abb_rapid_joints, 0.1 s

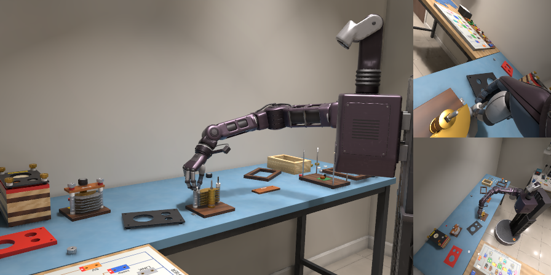R joints 85 22 -101 67 114 -44 -38, 580 10 88, -1 1 -100, 31 95 1, 8, tips 13 28 104, 20 48 105, 5 50 105, -8 33 50, -17 32 47. Torso joints 646. Base. Camera 31 1162 455, 40 -90 -15, -91 -41 1
MoveAbsJ [85.2,21.7,-101.2,67.4,114.4,-44.5,-38.1], vmax, fine, tool0;
g_MoveTo 8.4;
Set_thumb [13.1,27.8,104.1];
Set_index [19.6,48.1,105.2];
Set_middle [5.4,49.6,104.8];
Set_ring [-7.9,33.5,50.0];
Set_little [-16.8,31.5,47.2];
Set_torso [645.7];
Set_base [0.0,0.0,0.0];

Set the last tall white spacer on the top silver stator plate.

g_MoveTo 0.0;
Set_thumb [13.1,28.8,103.6];
Set_index [19.6,47.6,104.7];
Set_middle [5.4,49.1,104.4];
Set_ring [-8.0,33.6,49.8];
Set_little [-16.8,31.9,47.7];
Set_base [0.0,-0.2,0.0];
